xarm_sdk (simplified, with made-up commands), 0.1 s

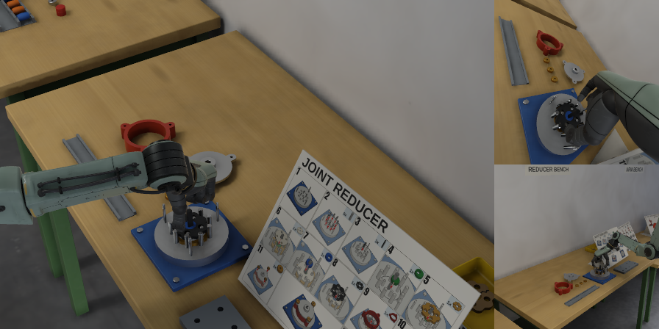R 550 198 910, 0 0 -100, 36 93 0, 41, tips 19 15 143, 19 97 144, 8 54 76, -13 51 67. Base. Camera 616 -888 1975, 4 75 -66, 100 -5 0
arm.set_servo_cartesian([550.5, 198.2, 909.8, -179.8, 0.2, 158.9])
arm.set_gripper_position(306)
arm.move_thumb(19.3, 14.7, 142.8)
arm.move_index(19.0, 96.8, 144.0)
arm.move_middle(8.2, 53.6, 75.8)
arm.move_ring(-13.5, 51.3, 66.9)
base.move(0.0, 0.0, 0.0)

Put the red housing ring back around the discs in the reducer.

arm.set_servo_cartesian([551.1, 198.5, 934.8, -179.7, 0.0, 158.9])
arm.set_gripper_position(302)
arm.move_thumb(19.3, 14.9, 142.6)
arm.move_index(19.2, 96.9, 143.0)
arm.move_middle(8.2, 53.1, 82.4)
arm.move_ring(-13.5, 48.8, 74.0)
